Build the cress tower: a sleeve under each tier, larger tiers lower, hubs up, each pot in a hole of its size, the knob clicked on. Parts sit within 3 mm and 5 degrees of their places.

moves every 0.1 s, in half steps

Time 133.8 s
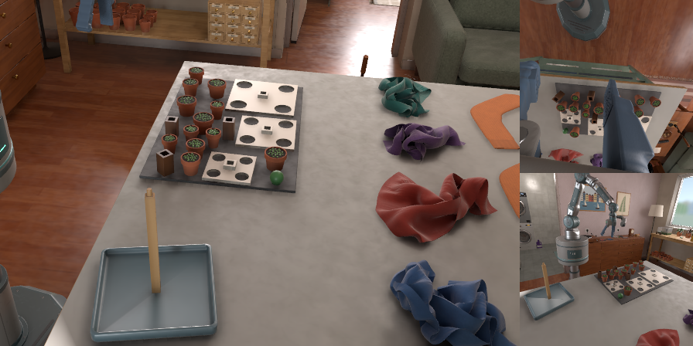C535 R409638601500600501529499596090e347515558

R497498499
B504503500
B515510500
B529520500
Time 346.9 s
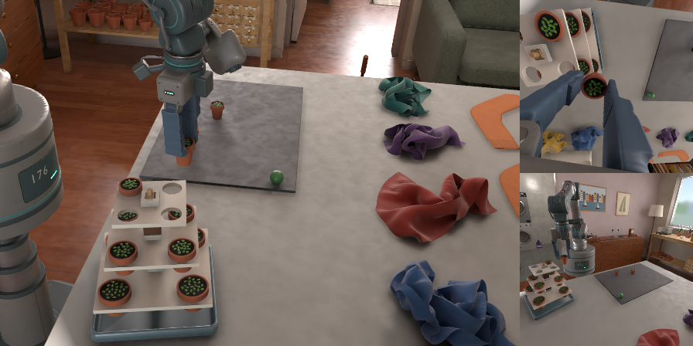C535 R474640468502600507532492594037e395552514

R493476391497510499500
R493482391499508498500
R493492395500508500500
R493508419498506501500
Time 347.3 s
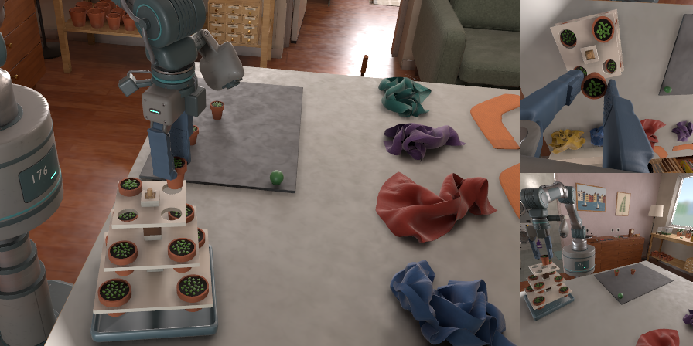C535 R473636445503600507538492592037e399561501

R496522449498504501500
R497516479497502499500
R498506496
hold
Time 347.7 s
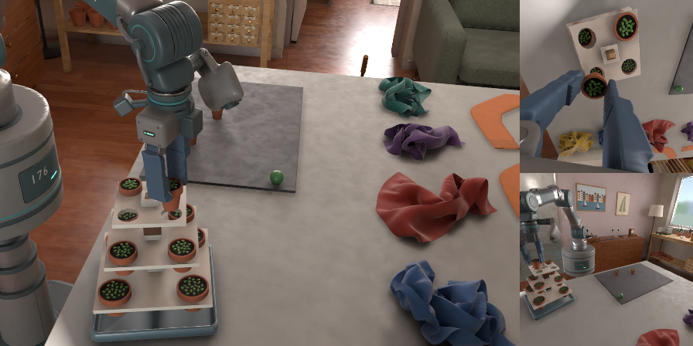C535 R472640438503600507540493591037e400565497

hold
hold
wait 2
R499496507
hold
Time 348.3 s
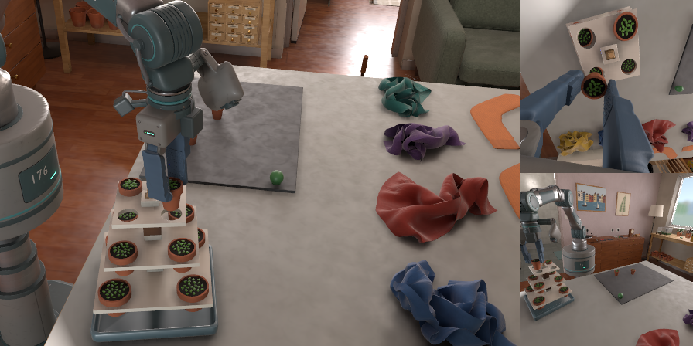C535 R472640438503600507540493592037e400565497

R499496507
hold
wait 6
R499500503
R497518504
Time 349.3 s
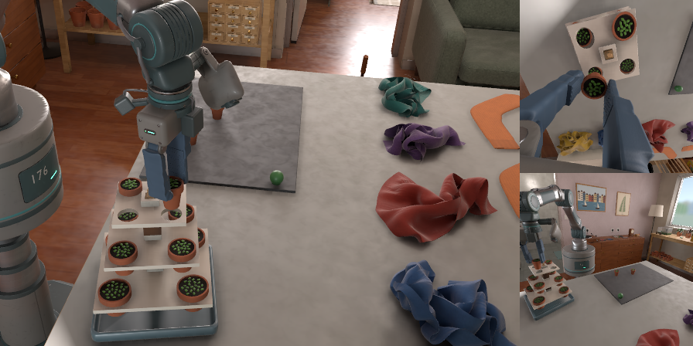C535 R472640439503600506540493592037e400564498

R496536506
R496548506
R498546505
R497536504
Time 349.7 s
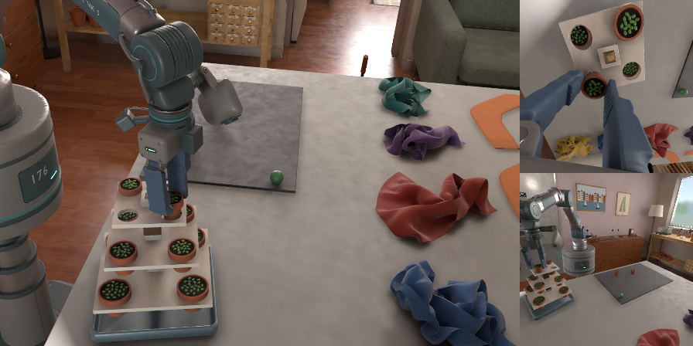C535 R472649439503600507540493592037e401565497

R497522504
R497508504
hold
hold
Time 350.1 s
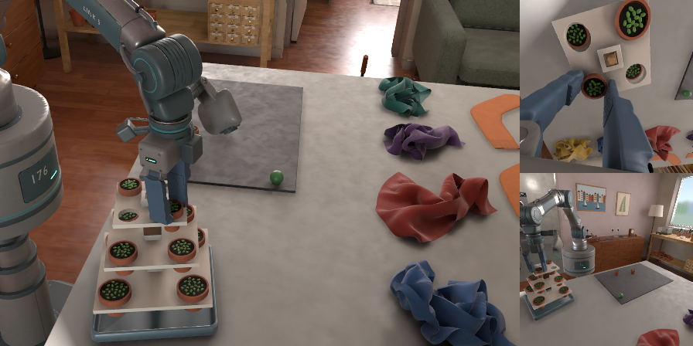C535 R472652439503600506540493592037e401566497

hold
R499496503500500500512
hold
hold
hold
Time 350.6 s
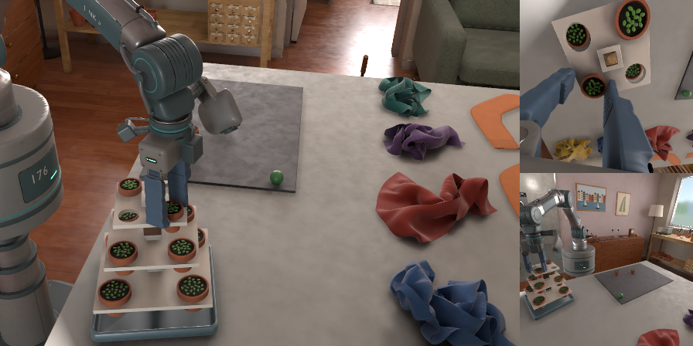C535 R472652439503600507540493591050e401566497

R497486504
R499464507
R499442522500496500500
R498430547500492500500
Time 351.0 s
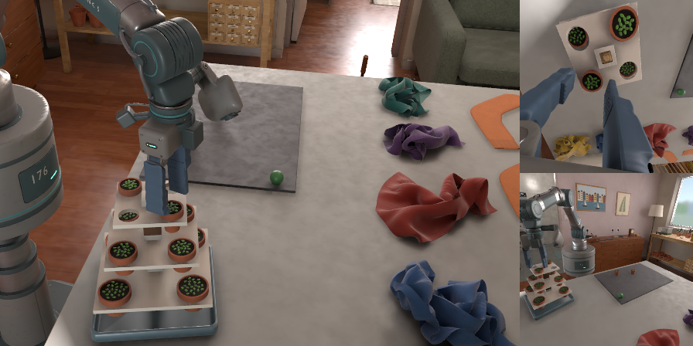C535 R472645442503600507538493592050e400564498

R495440575500490500500
R491466599500490500500
R491494612500488500500
R493512616500486500500
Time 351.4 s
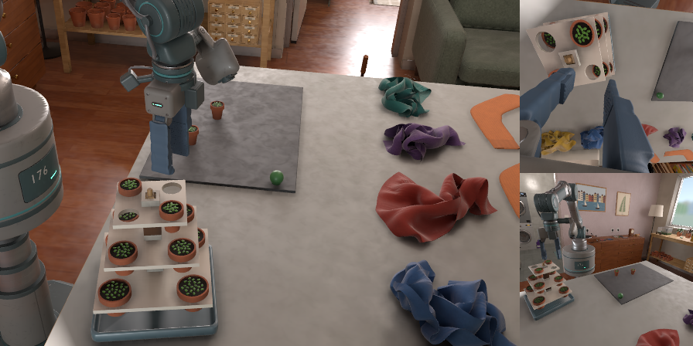C535 R471640461502600506531493595050e395554509

R492522614500486500500
R491528612500486500500
R491532612503486501500
R493534612503486501500
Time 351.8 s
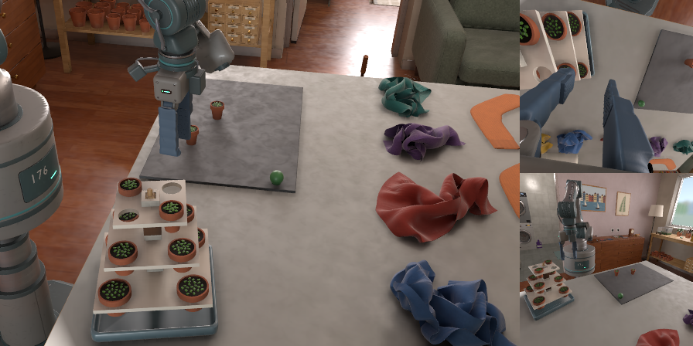C535 R469646483501600507521493597050e391547521

R492536610502486499500
R491538608500486500500
R491540608500484500500
R493542607502484499500
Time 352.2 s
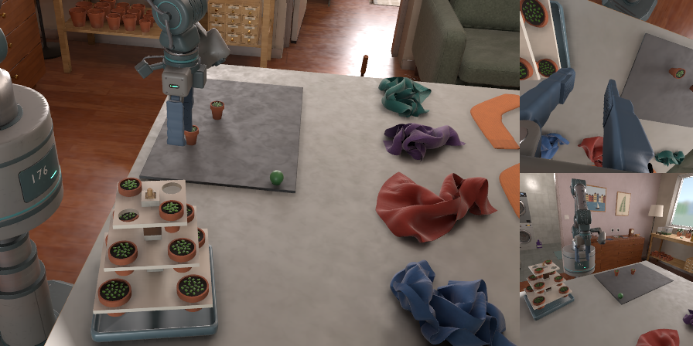C535 R468655505500600506511494599050e390545529

R492542605502486499500
R490542606502486499500
R490542606502484499500
R492542605502484499500
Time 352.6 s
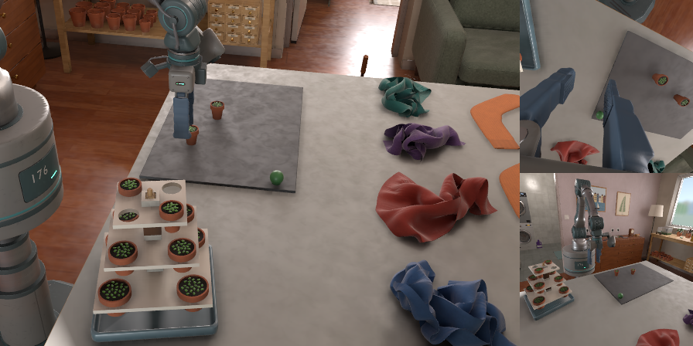C535 R467664526500600506501494600050e391544537

R492544605502486499500
R492544605502486499500
R492544605502486499500
R492542605502486499500
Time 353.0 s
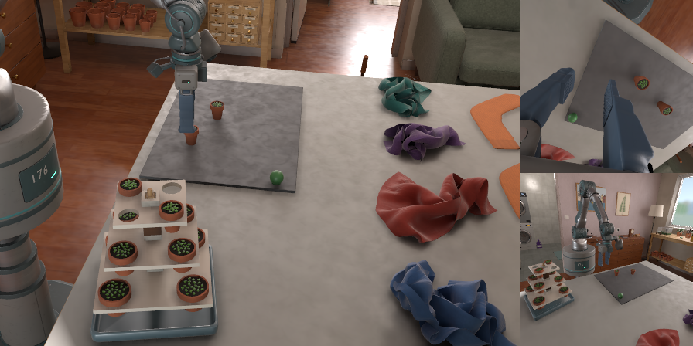C535 R466672545500600506492494599050e394545544

R491544604503486501500
R491544604502488499500
R491544604502488499500
R490542602502488499500
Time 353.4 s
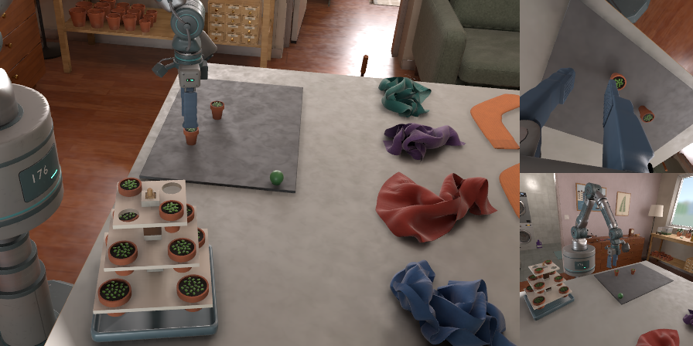C535 R464683568499600506482494598050e399548554

R493538589502490499500
R495530569502492499500
R498516543
R498506519
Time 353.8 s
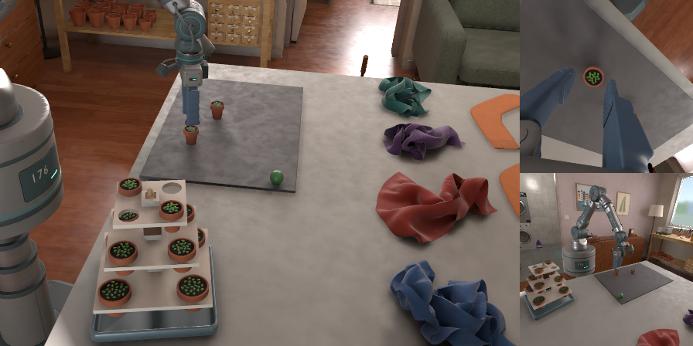C535 R463688581498600506477494597050e403552562

hold
R497498499
hold
hold
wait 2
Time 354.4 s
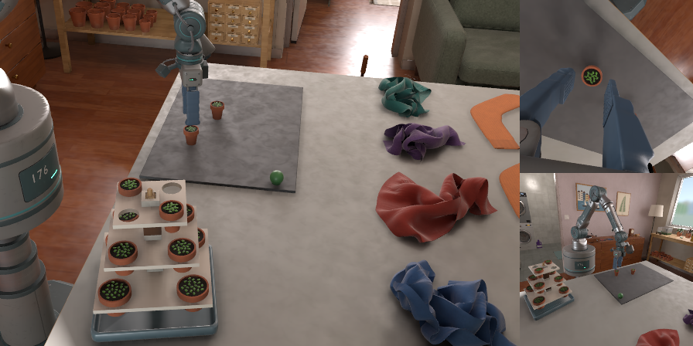C535 R463688581499600507477493597050e404552562

R497496495
hold
hold
hold
R498514496
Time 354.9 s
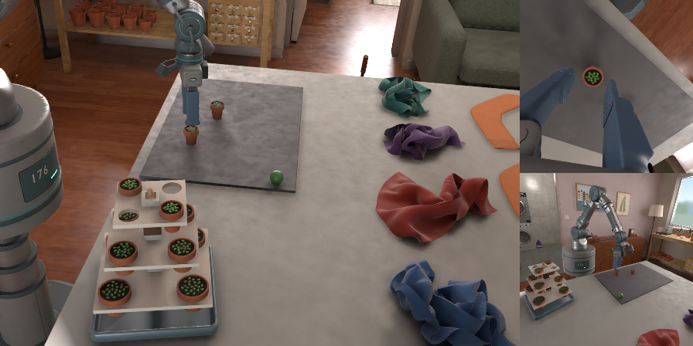C535 R463688581499600507478493597050e404552562

R498530496
R498540496
R498538496
R496528497500500500500
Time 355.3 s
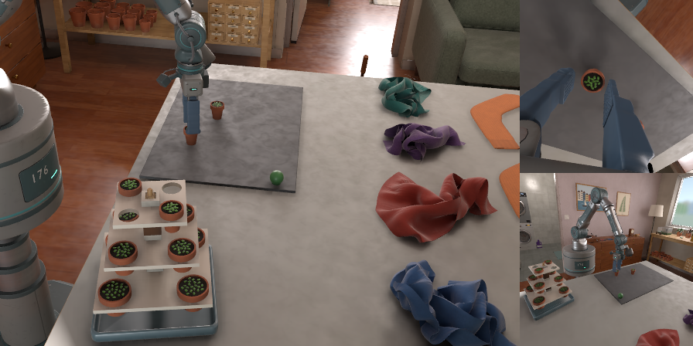C535 R463695580498600507477493597050e408556562

R496518497
R499508498
R498502496
hold
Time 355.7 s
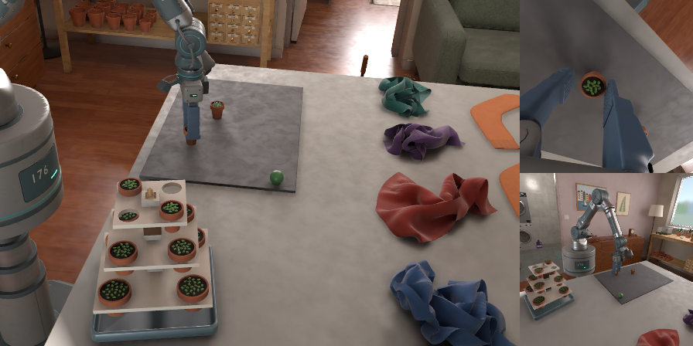C535 R463698580498600507477493597050e410557563

R496496497500500500477
hold
hold
hold
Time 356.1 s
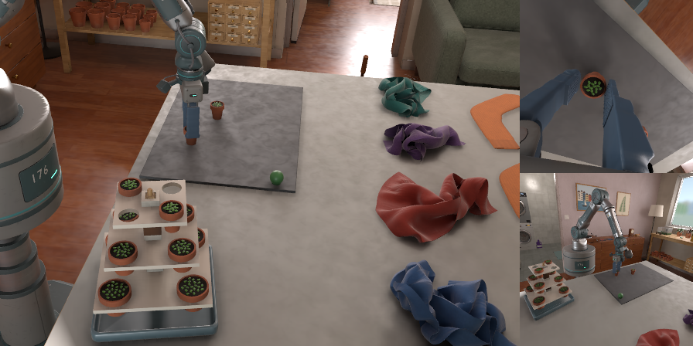C535 R463698580498600507477493597042e410557563

hold
hold
hold
hold
R498478492500498500500
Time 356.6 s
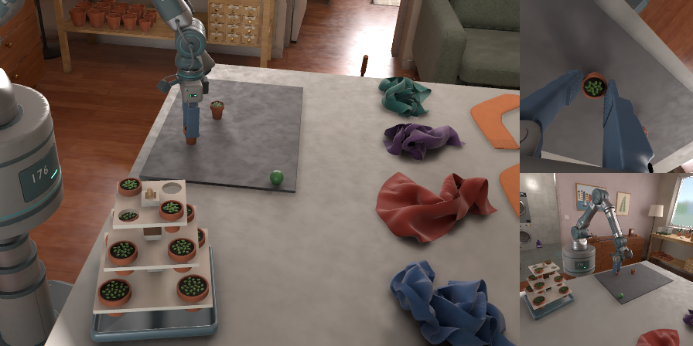C535 R463698580498600507477493597037e410557563

R499456478500496500500
R499438450500492500500
R498436421500490500500
R498438402500486500500
